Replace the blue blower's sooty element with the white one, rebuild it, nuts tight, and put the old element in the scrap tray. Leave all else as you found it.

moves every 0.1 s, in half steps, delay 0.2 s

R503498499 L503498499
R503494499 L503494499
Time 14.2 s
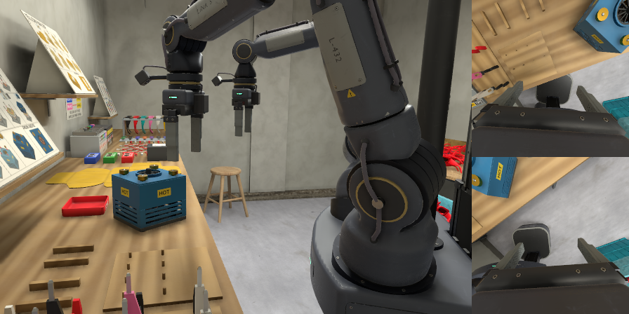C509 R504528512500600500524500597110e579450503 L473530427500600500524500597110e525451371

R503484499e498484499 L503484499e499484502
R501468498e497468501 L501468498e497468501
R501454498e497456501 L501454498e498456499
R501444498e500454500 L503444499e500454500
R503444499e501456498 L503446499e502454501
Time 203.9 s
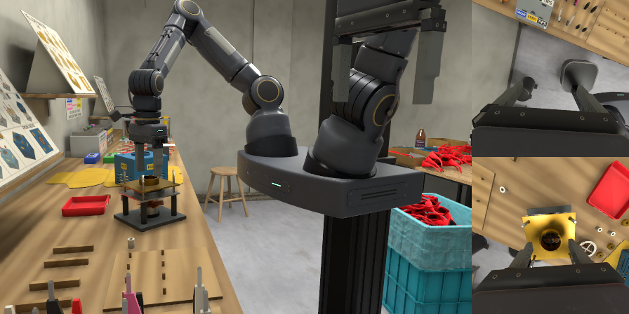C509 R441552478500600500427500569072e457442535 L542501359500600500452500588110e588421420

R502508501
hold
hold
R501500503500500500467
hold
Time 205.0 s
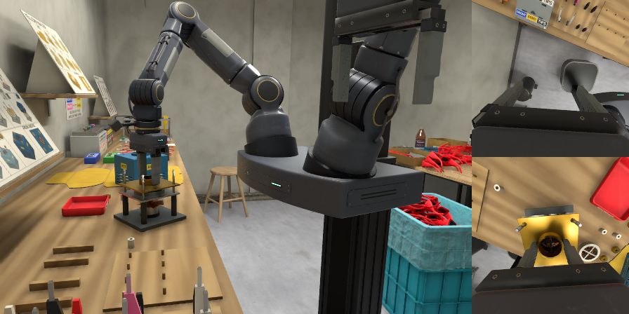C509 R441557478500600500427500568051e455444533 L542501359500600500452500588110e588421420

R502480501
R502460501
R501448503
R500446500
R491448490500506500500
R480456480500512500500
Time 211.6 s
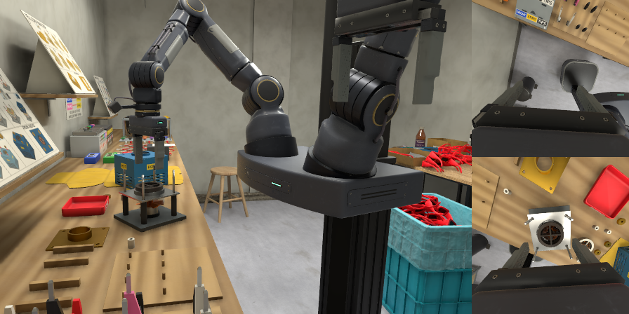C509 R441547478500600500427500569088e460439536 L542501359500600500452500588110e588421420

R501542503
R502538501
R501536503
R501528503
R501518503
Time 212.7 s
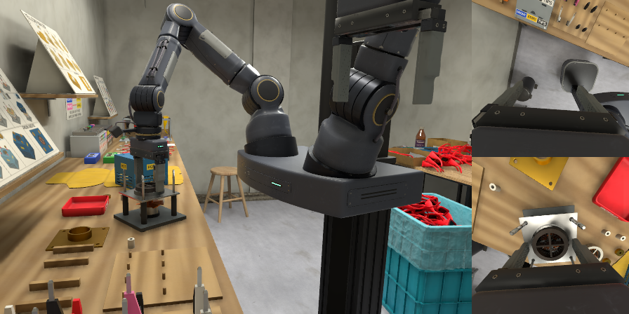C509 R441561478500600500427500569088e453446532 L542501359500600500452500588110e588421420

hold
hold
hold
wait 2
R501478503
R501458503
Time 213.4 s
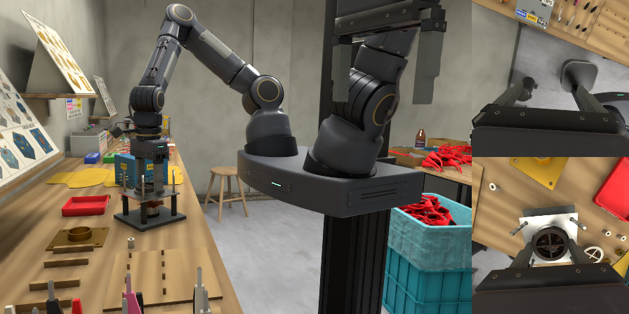C509 R441561478500600500427500569071e453446531 L542501359500600500452500588110e588421420

R502444501
R502440501
R502440501
R503444497500502500500
R520456475500512500500e514488497
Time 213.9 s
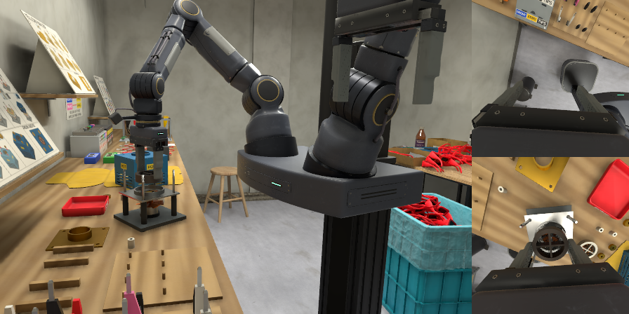C509 R441552478500600500427500569071e458441535 L542501359500600500452500588110e588421420

R537472452500524500500
R550488433500534500500
R557496425500538500500
R560504424501540498500
R556510429500538500500
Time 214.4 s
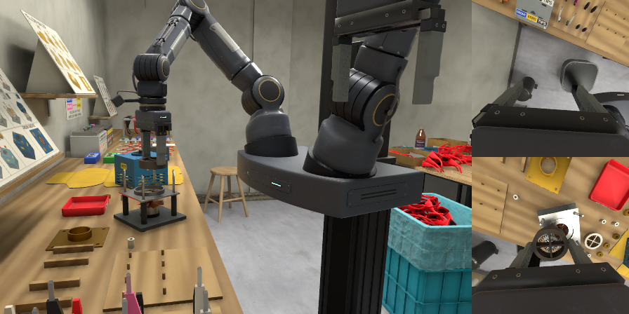C509 R447542469500600500438500579071e461437531 L542501359500600500452500588110e588421420

R548528437498534499500
R542548449498528499500
R531576462498518499500
R523596472500512500500e476550425
R515602482500510500500e477556430
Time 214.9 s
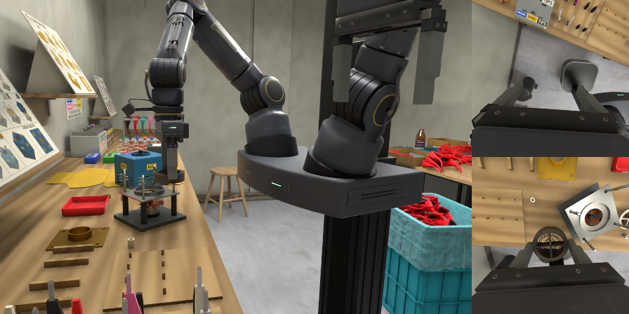C509 R461548452501600500466500594071e461440512 L542501359500600500452500588110e588421420

R511594487499508502500e483552436
R509570493497504501500
R508552496
R502540501
R499534502
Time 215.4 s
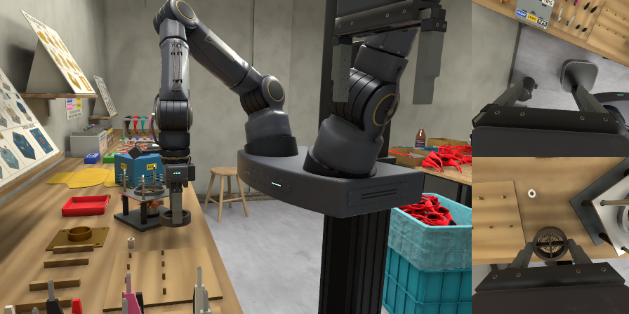C509 R465572447500600500474500596071e457452495 L542501359500600500452500588110e588421420

R501528503
R501520503
hold
hold
hold
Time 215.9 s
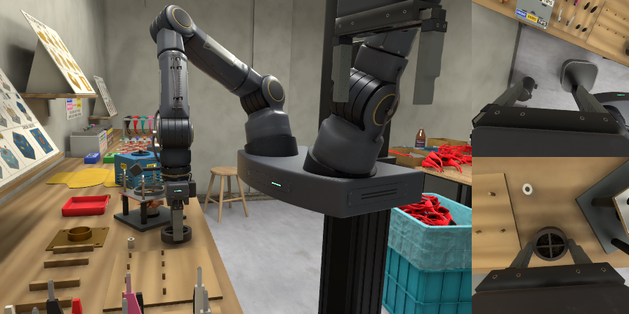C509 R465580446500600500474500596071e456457490 L542501359500600500452500588110e588421420

R501498503500500500517
hold
hold
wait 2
R499500502
R499488502
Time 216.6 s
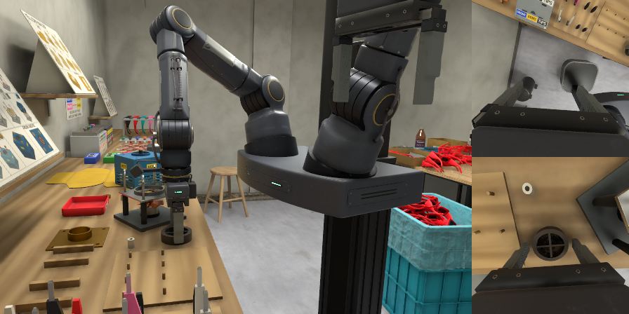C509 R465581446500600500474500596088e456457490 L542501359500600500452500588110e588421420

R501468503
R501448504
R498436510500498500500
R495424515500496500500
R492406523500492500500e511450570
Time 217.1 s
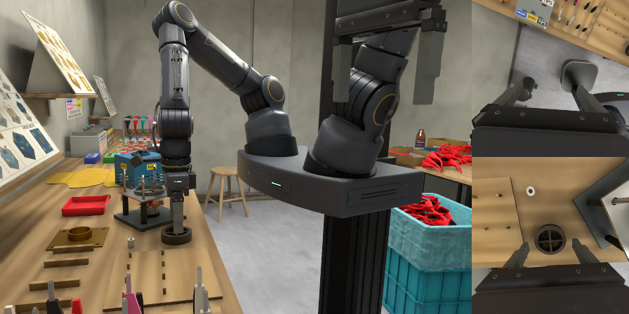C509 R465575446500600500474500596088e457454493 L542501359500600500452500588110e588421420

R490392528500490500500e515446582
R487390531500490500500e521448582
R484402539500486500500e524454579
R479418552500480500500e524464581
R473446569503474499500
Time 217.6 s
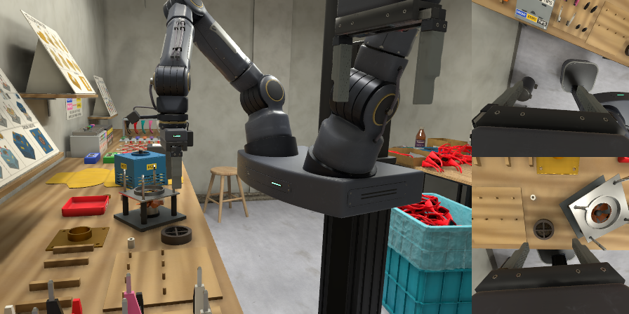C509 R462548453500600499466501594088e461441511 L542501359500600500452500588110e588421420

R466470581503468499500
R460486592500462500500
R459496596500460500500
R458498598500460500500
R458500599500460500500
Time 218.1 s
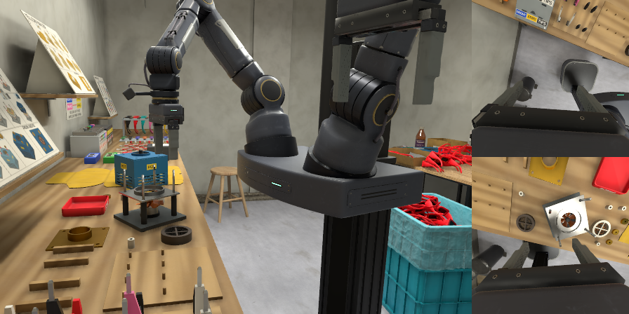C509 R454538471500600500442501582088e466434532 L542501359500600500452500588110e588421419

R460500598500460500500
R460502598502458501500
R464512589502460501500e516502549
R466526583500464500500
R471550568500472500500
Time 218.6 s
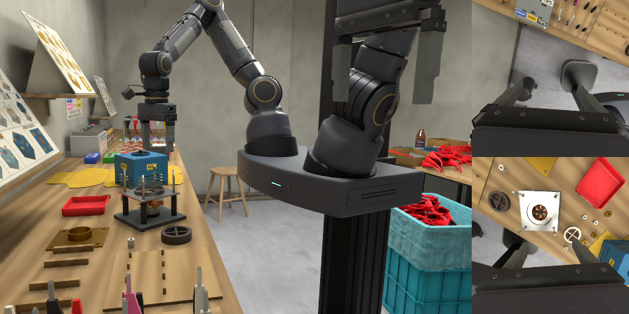C509 R443539496501600500417501556088e473432548 L542501359500600500452500588110e588421419

R475578557501478503500
R482598544501482503500
R486604538500486500500
R488600532500488500500
R490584526499490502500
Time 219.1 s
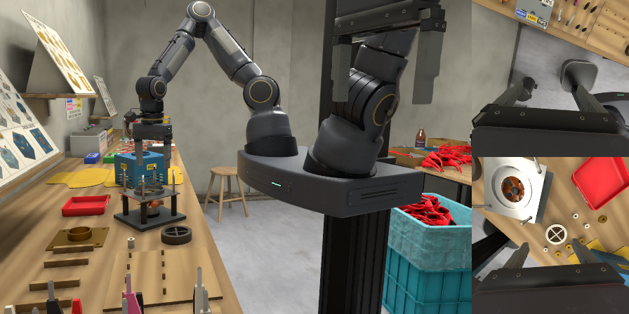C509 R436557511500600500407500537088e467438555 L542501359500600500452500588110e588421419

R495560519499492502500e466540505
R498534512
R498518506
R499506502
hold
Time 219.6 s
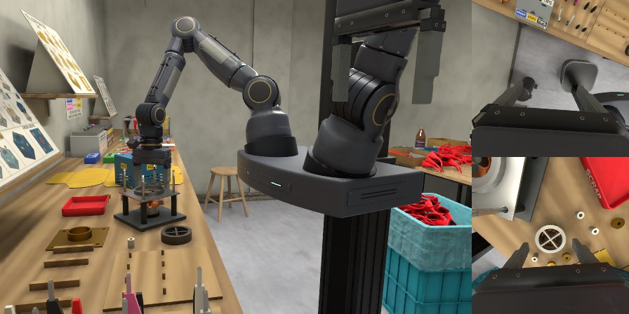C509 R434574516500600500405501530088e455450556 L542501359500600500452500588110e588421420

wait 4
R503498499
hold
hold
hold
R502510501
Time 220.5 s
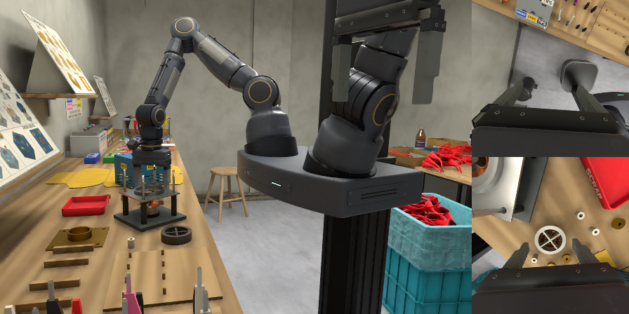C509 R434574516500600500405500530088e455451555 L542501359500600500452500588110e588421419

R503522499
R503528499
R503524499
R502516501
R502510501
hold
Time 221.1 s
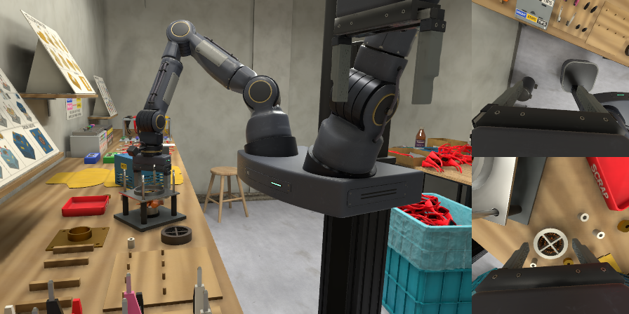C509 R434579516500600500405500530088e452454553 L542501359500600500452500588110e588421419

hold
hold
R500500500500500500471
hold
hold
hold
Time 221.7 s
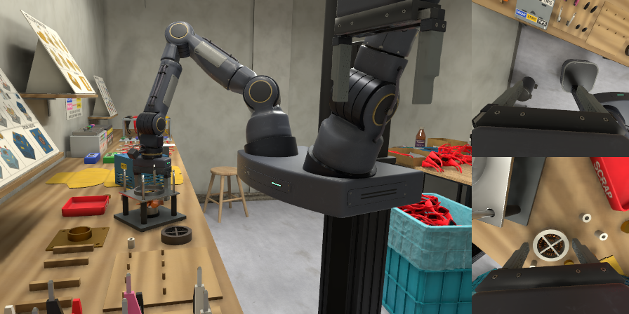C509 R434580516500600500405500531088e451455553 L542501359500600500452500588110e588421420

hold
hold
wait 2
R502480501
R502460501
R502444501
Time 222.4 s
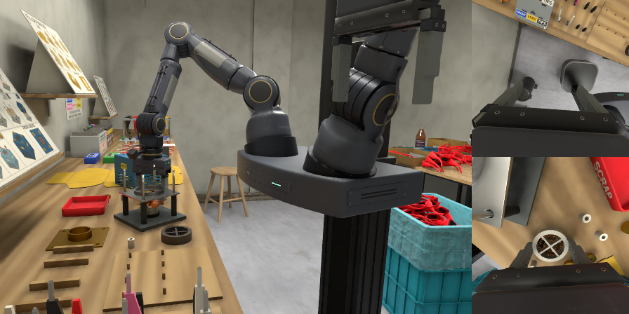C509 R434581516500600500405500530071e451455553 L542501359500600500452500588110e588421420

R504438501
R501422503
R500406500
R502398494
R505400485
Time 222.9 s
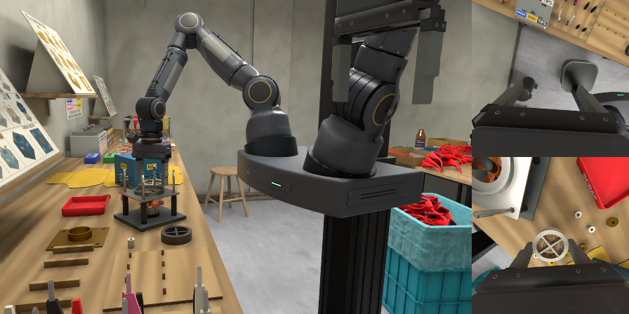C509 R434567516500600500405500531071e460445556 L542501359500600500452500588110e588421420

R509416465500510500500e542466496
R512440443500520500500
R516468421500530500500
R520486405500534500500
R522496397500536500500
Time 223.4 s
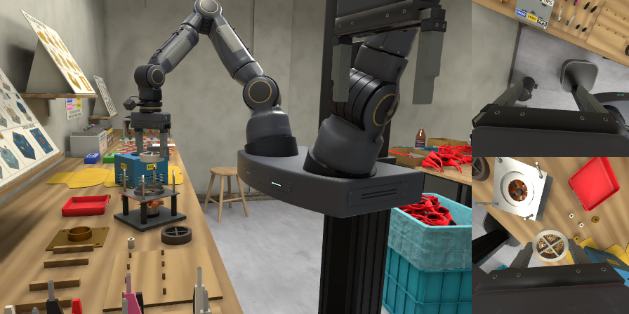C509 R435545509500600500407500537071e472435556 L542501359500600500452500588110e588421419

R519498401500534500500
R519498413500530500500
R516500431500524500500
R509498457498516499500
R506498477498510499500
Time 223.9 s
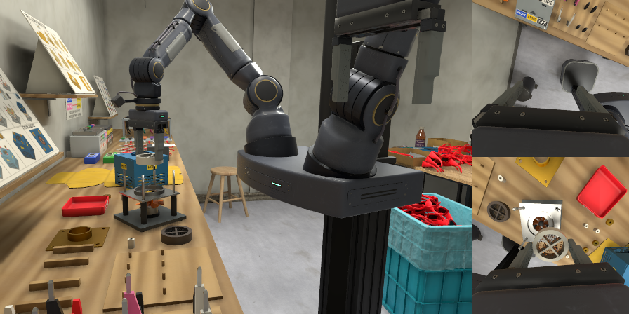C509 R440543485500600501422500562071e464437542 L542501359500600500452500588110e588421419

R503498491
hold
hold
hold
hold
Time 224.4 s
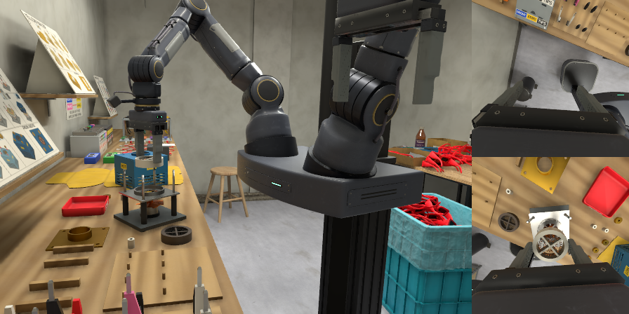C509 R441543478501600500427500569071e462437537 L542501359500600500452500588110e588421420

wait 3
R501500503
hold
hold
R501498503
R501502503
R500522500
R501544498e472524488
R500560500499500502500
R501560503
R502544501
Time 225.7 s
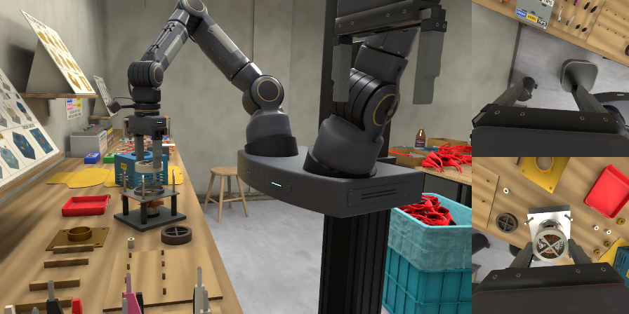C509 R441548478501600500427500568071e459440536 L542501359500600500452500588110e588421420

R502522501
R502508501
hold
hold
R499498502
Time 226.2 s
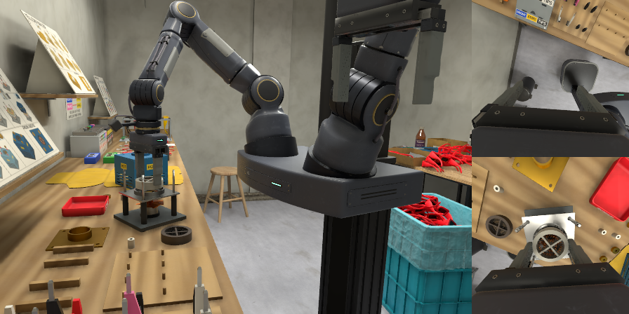C509 R441558478500600500427500569071e455444533 L542501359500600500452500588110e588421420

hold
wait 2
R502500501
R502502501
R500504500
R500506500
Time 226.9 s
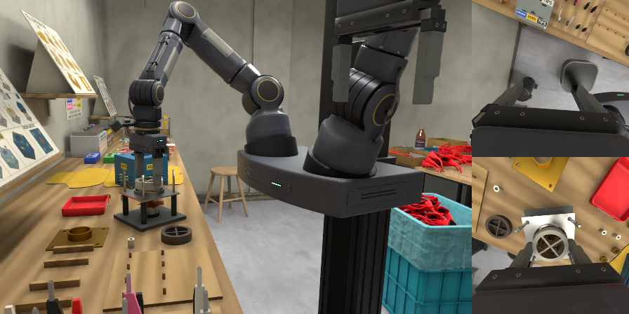C509 R441558478500600500427500569071e455444532 L542501359500600500452500588110e588421420

R502508501
R502510501
R501510503
R501508503
R501506503
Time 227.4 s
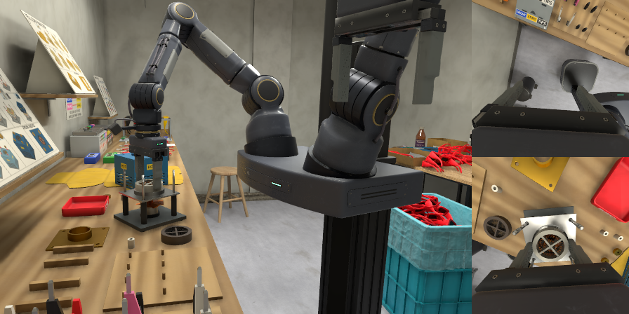C509 R441560478500600500427500569071e454445531 L542501359500600500452500588110e588421420

hold
hold
R502500501500500500515
hold
hold
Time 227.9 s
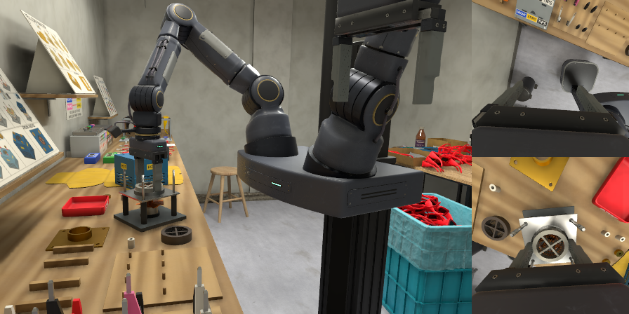C509 R441561478500600500427500569071e453446531 L542501359500600500452500588110e588421420

hold
R499496502
R501480503
R502462501
R502450501
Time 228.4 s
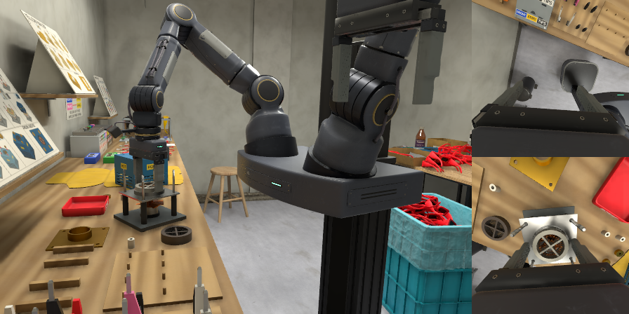C509 R441561478500600500427500568086e453446531 L542501359500600500452500588110e588421420

R500446500
R498446499
R493450491500504500500
R473464473500514500500
R454482451500526500486e477522470
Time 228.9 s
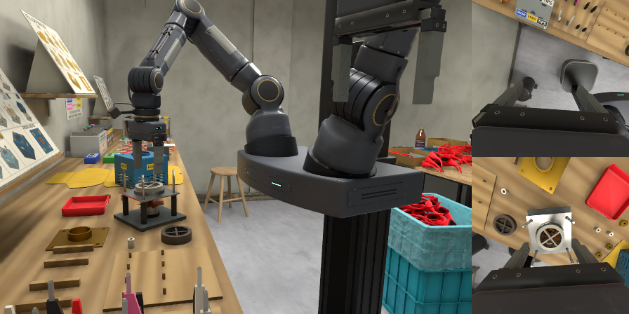C509 R440548477500600500427500569086e459440535 L542501359500600500452500588110e588421420

R440496436500534500500
R434502429500536500500
R435510432500536500500
R438524437500536500500
R445548442499530502500
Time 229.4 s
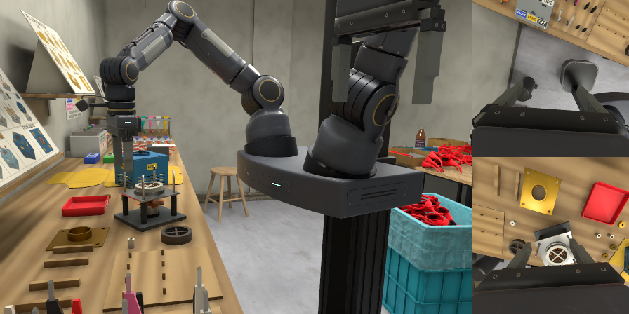C509 R427545463500600500447500585072e454445526 L542501359500600500452500588110e588421419

R449568447499524502500
R456582456499520502500
R463586461499520502500
R469576468499518502500e476572460
R477558475497512501500e483558470
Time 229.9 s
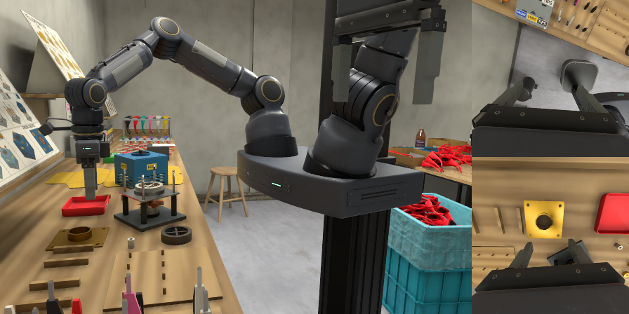C509 R414561449501600501469500595072e446460510 L542501359500600500452500588110e588421420

R485536488497508501500e490538481
R492522493
hold
R500502500500500500500
hold
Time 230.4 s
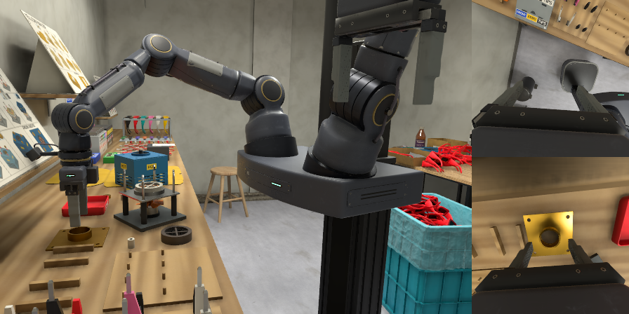C509 R409572444500600500477500597072e442473502 L542501359500600500452500588110e588421420

hold
hold
R501514503
R502530501
R502538501500502500500
R500532500
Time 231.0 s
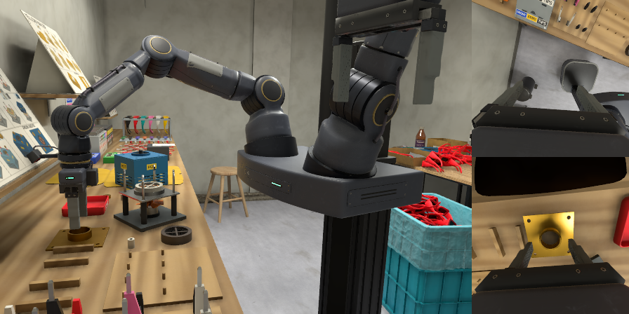C509 R409575444500600500477500597072e442474502 L542501359500600500452500588110e588421420

R499524502
R501516503
hold
hold
hold
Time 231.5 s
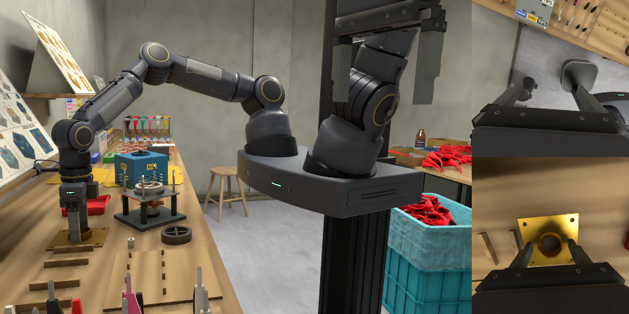C509 R409581443500600500478500598072e441479500 L542501359500600500452500588110e588421420

R499498502500500500467
hold
R502500501
hold
hold
hold
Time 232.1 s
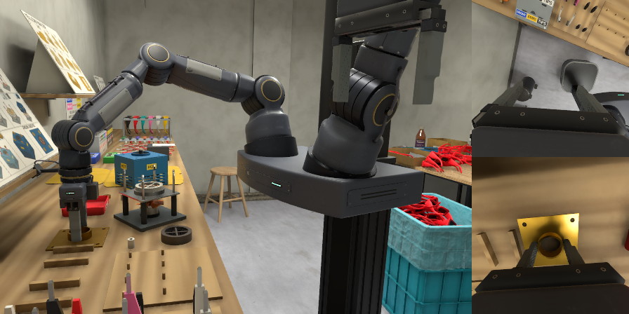C509 R409582443500600500478500598052e441479500 L542501359500600500452500588110e588421420

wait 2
R501480503
R501458503
R500440500
R502432501
R502416501
R501402503
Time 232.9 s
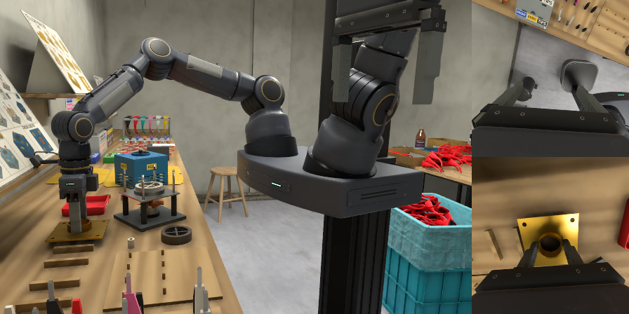C509 R409575444500600500478500598051e442474501 L542501359500600500452500588110e588421420

R504394506e516446525
R512396513500498500500e517446530
R524414528500490500500
R540442542500478500500
R553468560500470500500
